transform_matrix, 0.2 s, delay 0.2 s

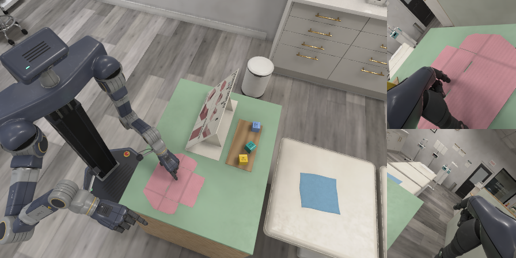R 572 -167 313, 40 14 -91, 86 30 42, 72, tips 15 -12 123, 15 105 124, 6 44 74, -10 40 67, -21 39 59. L 471 122 13, 2 0 -100, -99 13 -2, 68, tips 15 11 123, 15 -99 125, 6 -44 74, -10 -40 67, -21 -39 59. Base. Camera 835 -185 1209, -30 42 -86, 79 61 2
right matrix: -0.327 0.856 0.401 0.572 0.945 0.297 0.136 -0.167 -0.002 0.423 -0.906 0.313; gripper: 0.072; thumb: 0.015 -0.012 0.123; index: 0.015 0.105 0.124; middle: 0.006 0.044 0.074; ring: -0.010 0.040 0.067; little: -0.021 0.039 0.059
left matrix: -0.132 -0.991 0.017 0.471 -0.991 0.132 0.000 0.122 -0.002 -0.016 -1.000 0.013; gripper: 0.068; thumb: 0.015 0.011 0.123; index: 0.015 -0.099 0.125; middle: 0.006 -0.044 0.074; ring: -0.010 -0.040 0.067; little: -0.021 -0.039 0.059
base: 0.000 0.000 0.000

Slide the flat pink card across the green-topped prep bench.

right matrix: -0.326 0.856 0.401 0.572 0.945 0.297 0.136 -0.167 -0.003 0.423 -0.906 0.313; index: 0.016 0.106 0.124; middle: 0.006 0.044 0.075
left matrix: -0.150 -0.989 0.005 0.421 -0.989 0.150 -0.002 0.112 0.001 -0.005 -1.000 0.009; gripper: 0.062; thumb: 0.017 0.008 0.124; index: 0.016 -0.094 0.127; middle: 0.006 -0.044 0.075; ring: -0.010 -0.040 0.066
